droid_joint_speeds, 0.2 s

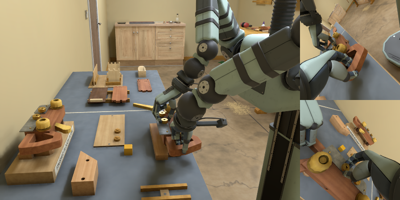R joints 145 -9 46 125 44 7 39, 434 -28 963, 1 0 -100, 99 -12 1, 15, tips 10 26 104, 21 55 105, 5 52 105, -8 36 47. L joints 131 35 29 114 9 -30 -101, 420 118 936, 0 0 -100, 9 100 0, 18, tips 13 -23 104, 20 -56 105, 5 -53 105, -8 -36 47. Torso joints 726. Base. Camera 675 746 1357, -22 -90 -37, -97 24 0

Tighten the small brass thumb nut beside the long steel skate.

[0.00, -0.05, 0.04, -0.05, 0.06, -0.14, 0.15, 1.00, 0.000, 0.000, 0.000, 0.000, 0.000, 0.000, 0.000, 0.000, 0.000, 0.000, 0.000, 0.000, 0.00, 0.01, 0.00, 0.00, 0.00, 0.00, 0.00, 0.96, 0.000, 0.000, 0.000, 0.000, 0.000, 0.000, 0.000, 0.000, 0.000, 0.000, 0.000, 0.000, 0.000, 0.000, 0.000, 0.00]
